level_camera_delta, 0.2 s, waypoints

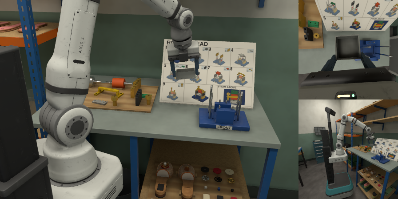R 141 344 1018, 17 95 27, 98 -15 -10, 76. Base. Camera 547, 0 41 91, 100 -1 0

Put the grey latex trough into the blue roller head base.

R600500470505502504490 B501500500
